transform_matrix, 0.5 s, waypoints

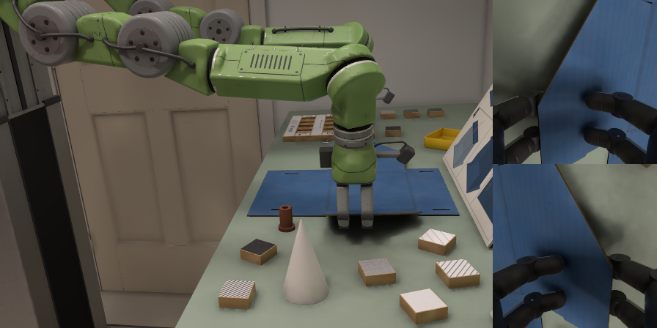R 664 -197 27, 0 21 -98, 1 -98 -21, 16, tips 18 -16 131, 18 16 133, -18 16 132, -18 -16 131. L 664 171 26, 0 -21 -98, 0 -98 21, 16, tips 18 16 131, 18 -16 132, -18 -16 132, -18 16 131. Base. Camera 673 -981 397, -22 92 -32, 97 20 -9
right matrix: 1.000 0.007 -0.001 0.664 0.007 -0.978 0.207 -0.197 0.001 -0.207 -0.978 0.027; gripper: 0.016; thumb: 0.018 -0.016 0.131; index: 0.018 0.016 0.133; middle: -0.018 0.016 0.132; ring: -0.018 -0.016 0.131
left matrix: 1.000 0.004 0.005 0.664 0.005 -0.978 -0.209 0.171 0.004 0.209 -0.978 0.026; gripper: 0.016; thumb: 0.018 0.016 0.131; index: 0.018 -0.016 0.132; middle: -0.018 -0.016 0.132; ring: -0.018 0.016 0.131
base: 0.000 0.000 0.000

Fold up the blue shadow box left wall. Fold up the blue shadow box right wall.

right matrix: 1.000 0.005 0.001 0.664 0.004 -0.989 0.145 -0.178 0.001 -0.145 -0.989 0.053; gripper: 0.000; thumb: 0.018 -0.001 0.121; index: 0.018 -0.013 0.111; middle: -0.018 -0.012 0.112; ring: -0.018 0.008 0.116
left matrix: 1.000 0.005 0.002 0.663 0.005 -0.990 -0.141 0.152 0.002 0.141 -0.990 0.053; gripper: 0.000; thumb: 0.018 0.000 0.122; index: 0.018 0.012 0.112; middle: -0.018 0.010 0.112; ring: -0.018 -0.007 0.117
